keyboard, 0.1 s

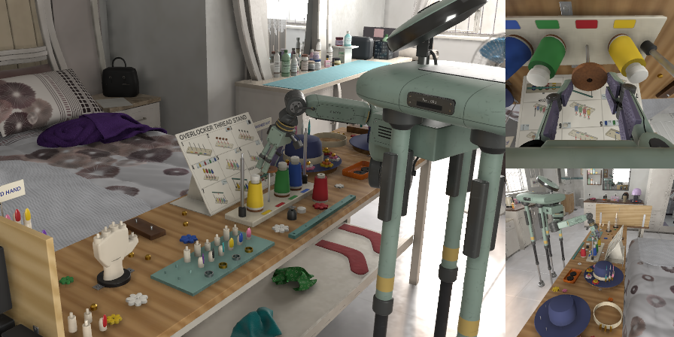R 56 626 1892, -34 92 19, -59 -5 -81, 56. Base. Camera 786, 0 32 95, 100 0 0

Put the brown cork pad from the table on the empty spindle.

> f15 x4
